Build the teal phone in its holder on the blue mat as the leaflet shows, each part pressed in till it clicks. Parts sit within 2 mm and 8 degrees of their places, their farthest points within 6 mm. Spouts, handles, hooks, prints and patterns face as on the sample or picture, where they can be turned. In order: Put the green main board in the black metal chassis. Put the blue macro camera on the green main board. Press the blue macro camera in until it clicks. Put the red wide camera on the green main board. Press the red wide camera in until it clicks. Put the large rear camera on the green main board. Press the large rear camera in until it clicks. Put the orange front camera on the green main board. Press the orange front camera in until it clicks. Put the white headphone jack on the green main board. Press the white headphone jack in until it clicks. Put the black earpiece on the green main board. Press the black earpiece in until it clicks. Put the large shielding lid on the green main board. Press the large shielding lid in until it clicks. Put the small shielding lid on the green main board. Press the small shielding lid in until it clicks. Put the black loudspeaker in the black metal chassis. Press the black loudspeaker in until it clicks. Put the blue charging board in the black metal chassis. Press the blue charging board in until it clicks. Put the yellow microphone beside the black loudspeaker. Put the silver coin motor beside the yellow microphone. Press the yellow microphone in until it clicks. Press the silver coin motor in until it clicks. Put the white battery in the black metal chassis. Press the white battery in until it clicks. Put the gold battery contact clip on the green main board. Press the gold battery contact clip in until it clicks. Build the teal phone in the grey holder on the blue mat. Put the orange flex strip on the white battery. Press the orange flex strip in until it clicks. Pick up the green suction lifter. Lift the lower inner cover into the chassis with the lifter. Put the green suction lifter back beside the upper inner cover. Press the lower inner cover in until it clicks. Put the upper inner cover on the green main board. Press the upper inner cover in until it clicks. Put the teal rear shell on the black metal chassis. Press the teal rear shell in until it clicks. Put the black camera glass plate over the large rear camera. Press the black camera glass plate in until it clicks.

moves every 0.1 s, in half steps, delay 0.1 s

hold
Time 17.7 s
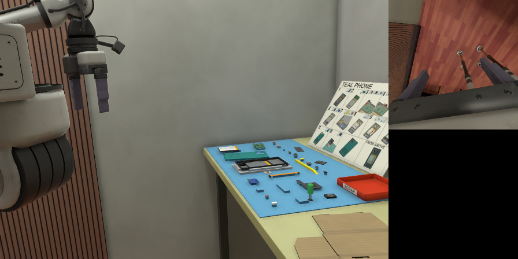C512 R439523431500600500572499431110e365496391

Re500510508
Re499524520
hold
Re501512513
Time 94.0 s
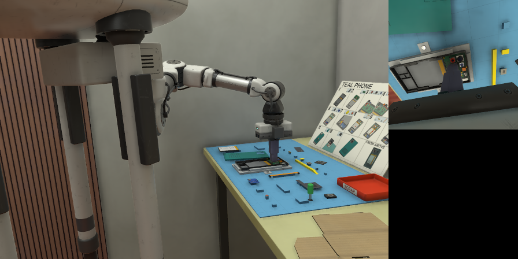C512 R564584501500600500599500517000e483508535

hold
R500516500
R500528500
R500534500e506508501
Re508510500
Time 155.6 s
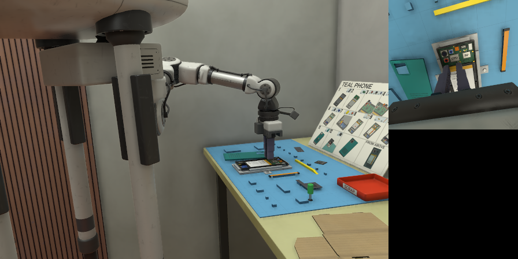C512 R561581502500600500517500401014e479505535

R500508500
R500514500
R500514500
R502508500500500500510
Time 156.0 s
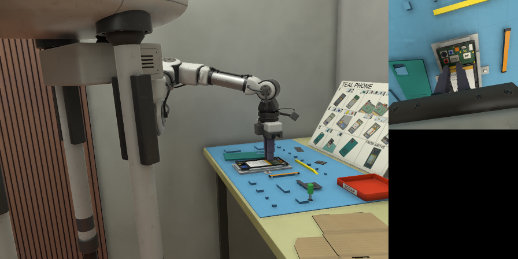C512 R561583502500600500517500401014e479506535

R500502500500500500505
R500500500
hold
hold
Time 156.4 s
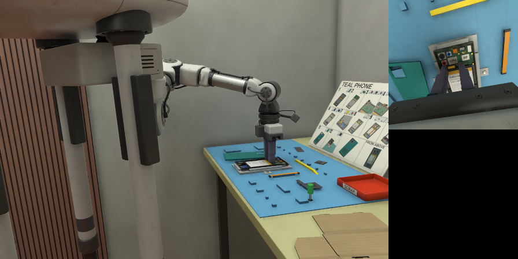C512 R561584501500600499516499401023e480506535

hold
hold
R499496504
R499492504501500502500
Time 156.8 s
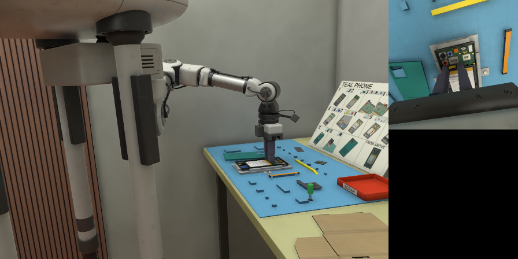C512 R561584501500600499516499401018e480506535

R495490503499500518500
R493488502496500534482
R494492499493500544500
R494496499493500546500
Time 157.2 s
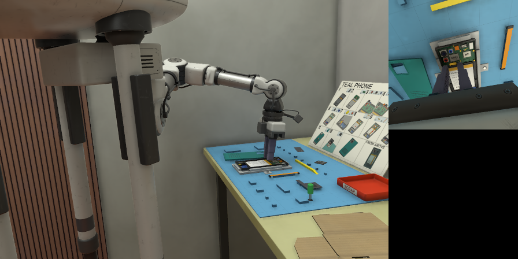C512 R560582502485599497516499401019e485506534

R496498499495500546500e580508477
R499498498493500544500
R500504498495500528500
R500510500
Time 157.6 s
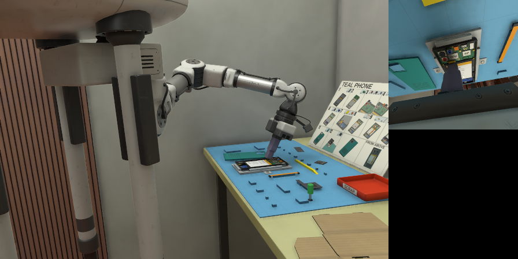C512 R560582501455589492516500401000e500508530

R498508501
hold
R500502500
hold
R500504500
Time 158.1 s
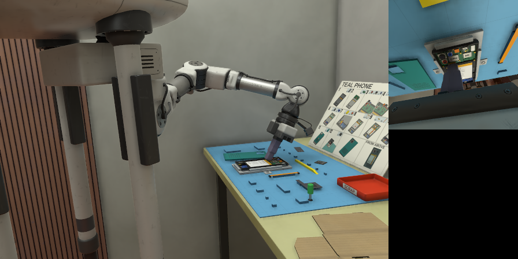C512 R559583501454588492516500401000e502510530

R498514500
R494524499
R494530499
R492530498500500502500
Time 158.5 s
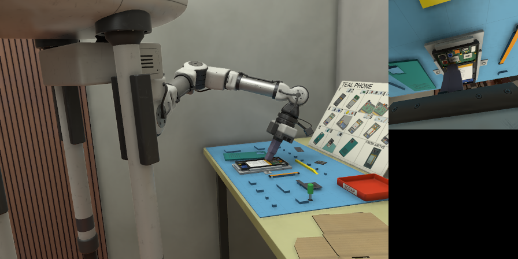C512 R559583501454589492516500401000e502510530

R496518499
R498504500e500494498
R498502500
hold
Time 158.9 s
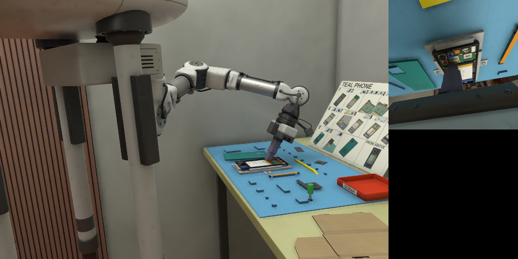C512 R559583501454588492516500401000e503510529

hold
hold
R500496500
R499488496500500498517
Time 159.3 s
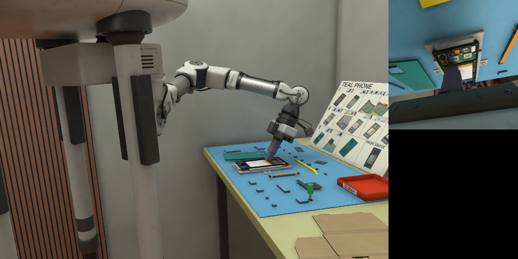C512 R559583501454588492516500401000e502509529

R502484482502500492500
R507486463502500482500
R515490440505500470500
R520494420506500460500e479476501
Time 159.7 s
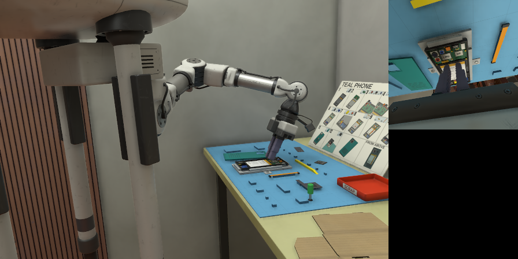C512 R561580494464593494517500401017e500506530

R521498408507500454500e482478499
R519504410507500454500e485508509
R517504426505500462500e493522511
R513504448502500474500e501512504
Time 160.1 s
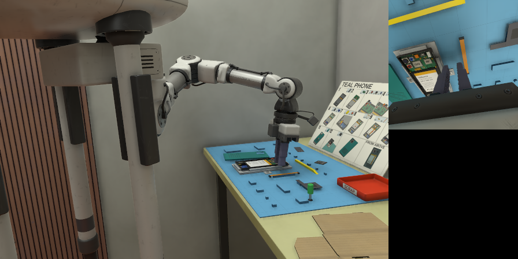C512 R564580479491600499516501401017e498504530

R507502473500500485500
hold
R500500500
hold
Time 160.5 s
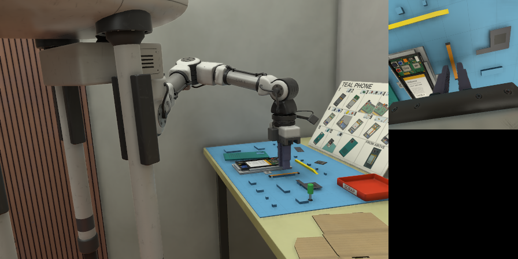C512 R566581474500600500517499401017e497506531

R500502500
R500514500
R501524502502500500500
R501528502
R500522500
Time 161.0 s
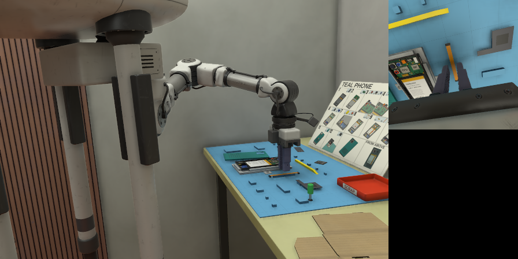C512 R566584474500600500517500401017e498508531

R500516500
R500510500
hold
hold
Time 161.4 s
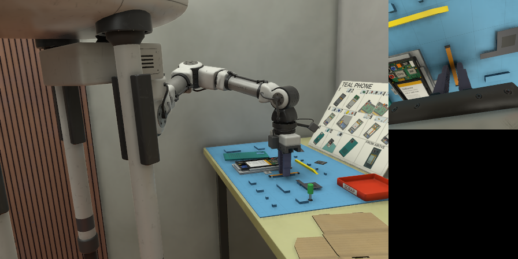C512 R566587474500600500517500401017e499509531

R500500500500500500490
hold
hold
hold
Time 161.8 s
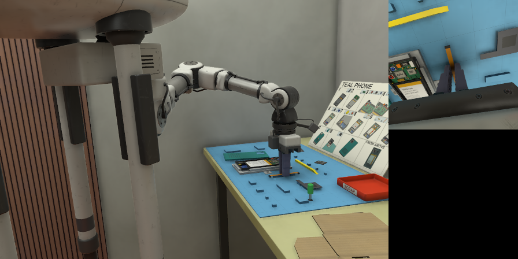C512 R566587474500600500517500401008e499509531

hold
R500500500500500500497
R500500500500500500505
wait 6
R500478500
R497458503e486476499
R485452517e468470502
R472460538e448478512
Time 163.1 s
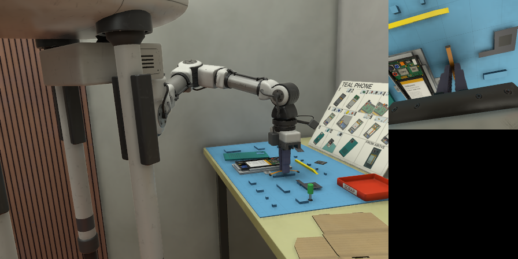C512 R566583474500600500517500401008e498507531

R453476564e418490521
R439492579e399500524
R443504572e407504518
R460506554e435508511
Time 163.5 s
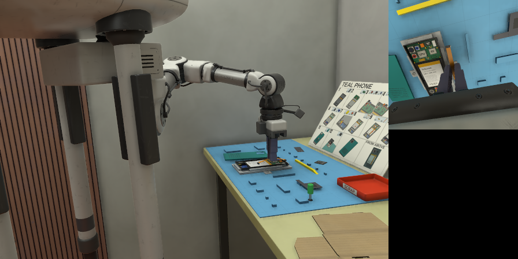C512 R555577487500600500517500401008e478505535

R479506528e468504504
Re489500501
hold
hold
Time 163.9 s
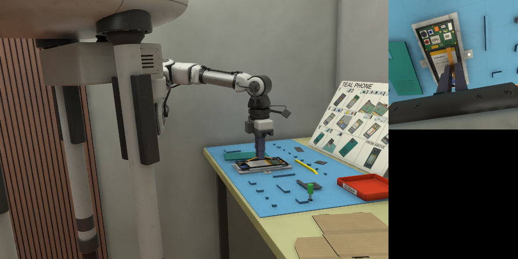C512 R551578493500600500517500401008e474505536

R502512500
R500524502
R500528502
R500520500
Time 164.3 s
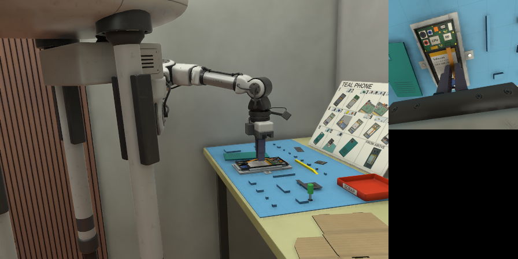C512 R551581493500600500517500401008e474507536

R500514500
R500510500500500500510
R500504500500500500504
hold
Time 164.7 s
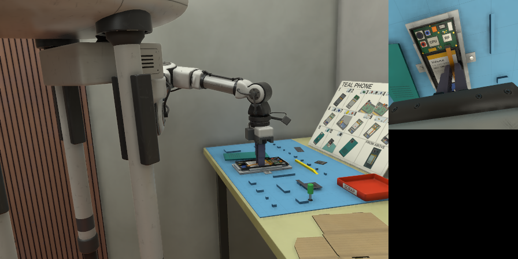C512 R552584493500600500517500401008e475508536

hold
hold
hold
hold
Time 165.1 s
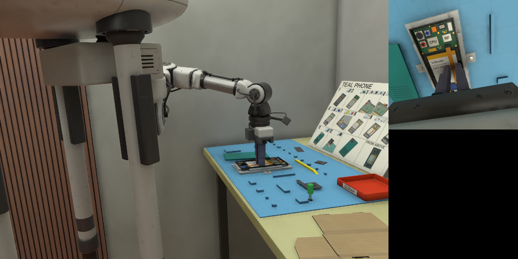C512 R552584493500600500517500401012e475509536

R500496500
R500492502
R498492510506500501500
R498496518510500502500
R498502516508500502500
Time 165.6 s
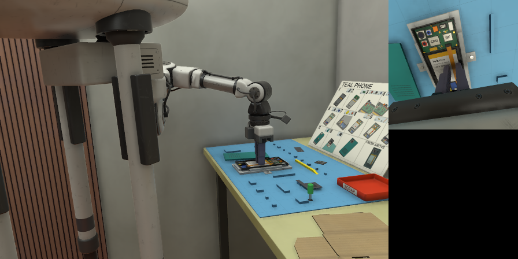C512 R551583493500600501517501401012e474508536

R500506508e500492498
R500506502
hold
hold
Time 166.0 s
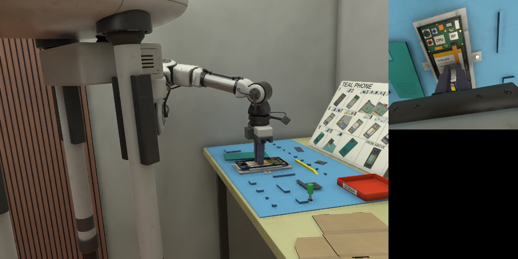C512 R551583496499600505517505402012e475506536

R500504500
R500516500
R500528500
R500532500
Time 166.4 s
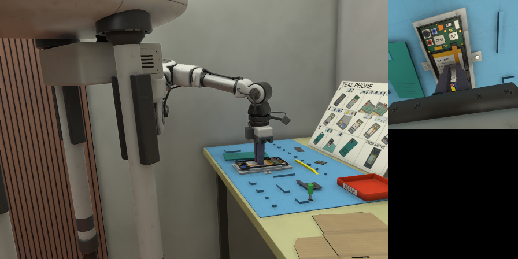C512 R551584495499600505517505402012e475506536

R500534500
R500520500
R500506500
R500502500
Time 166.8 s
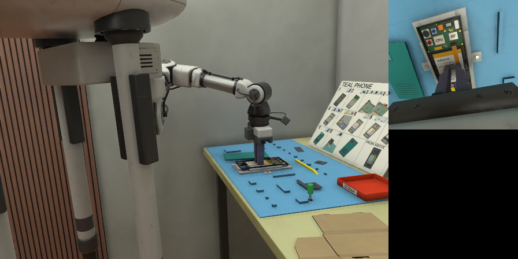C512 R551584495499600505517505402012e475507536

hold
hold
R500482500
R501460496500502500517e496474493
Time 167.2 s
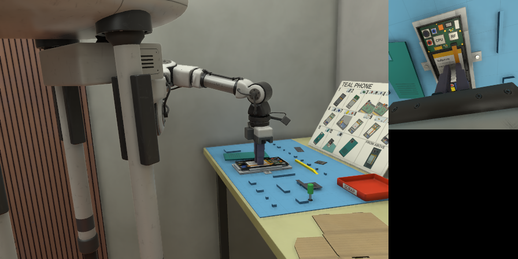C512 R551583495499600505517505401012e475506536

R508446477500506498500
R515450450500512500500e532496496
R526464414498520500500e567520496
R535480387498526501500
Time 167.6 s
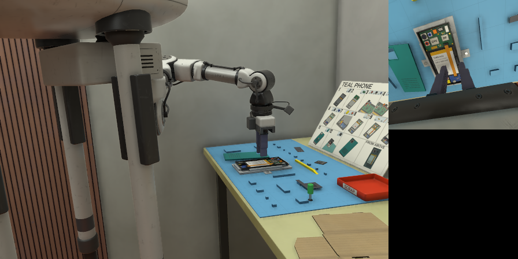C512 R553573489499600505511505401029e477503535

R536486373498530501500
R537486371496530499500
R536480373496530499500e609490453
R538474373496530501500e610484441
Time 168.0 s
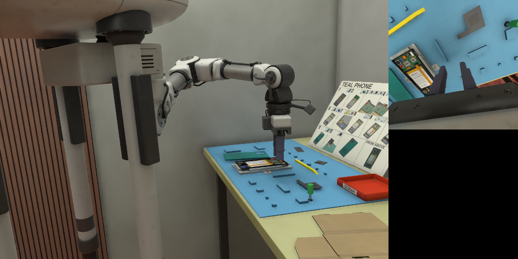C512 R561570460500600503488503401029e503505527

R539480372496530501500e608488432
R535496377496528499500
R527524400498522500500
R520544429498516500500
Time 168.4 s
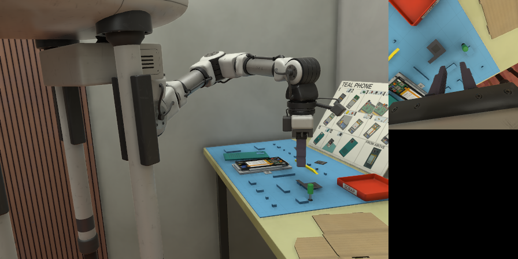C512 R568569436500600501469501405029e524504514

R511538464498510500500
R505516489498504500500
hold
hold
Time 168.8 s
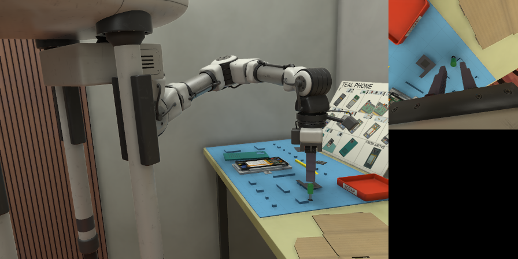C512 R570573431500600500465500406029e529507511

R500516500
R500530500
R498536500e504510501
R500530500
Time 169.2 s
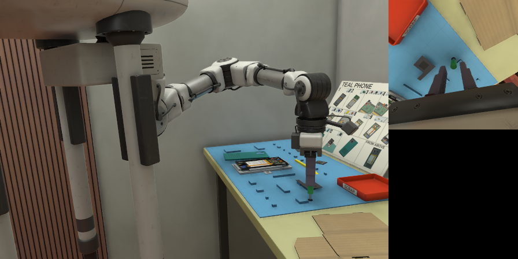C512 R570577431500600500465500406029e529509511

R500524500
R500520500
R500514500
R500508500
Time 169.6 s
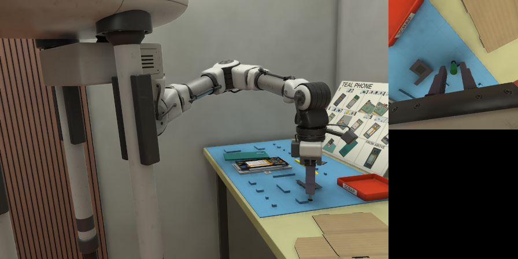C512 R570582431500600500465500406029e530510511

hold
hold
hold
R500500500500500500471
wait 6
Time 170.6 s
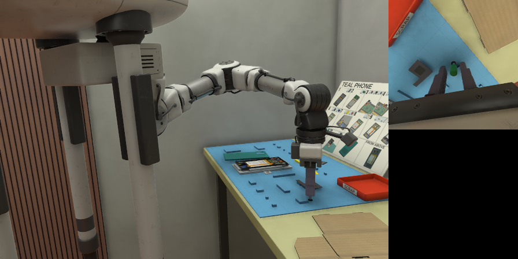C512 R570583431500600500465500406023e530511511

hold
hold
hold
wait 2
R500480500
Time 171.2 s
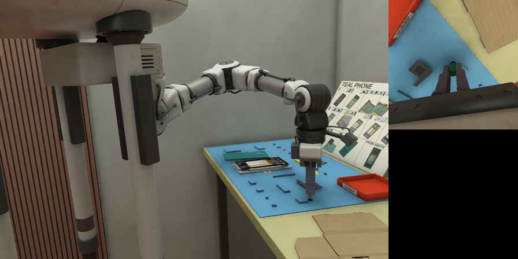C512 R570583431500600500465500406012e530511511

R499460504500498500500
R505460522500494500500
R513474547500488500500e469484523
R523484582500478500500e450490541
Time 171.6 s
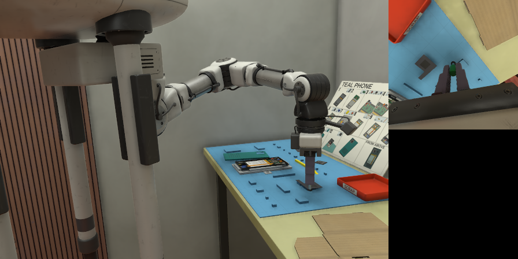C512 R570576434500600500467500405012e528509512

R530486609500470500500e441494547
R533486622500468500500e436498548
R533488624500468500500e440500541
R533490624502466500500e446500534
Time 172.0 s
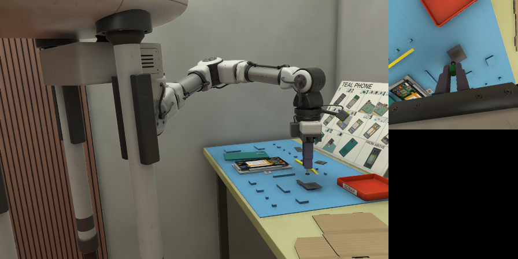C512 R576573456500600499487499401012e517507521

R533492624502466500500e452498527
R533494622502468500500e462502521
R533496622500468498500e466504518
R533500622500466498500e474504514
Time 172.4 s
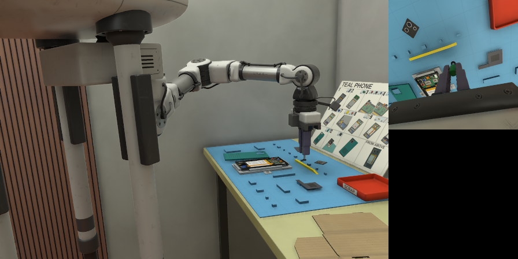C512 R584572484500600500513500401012e505508528

R533502624500466500500
R533504622502468500500
R533508622502468500500e499514504
R533510622502468499500e504512501
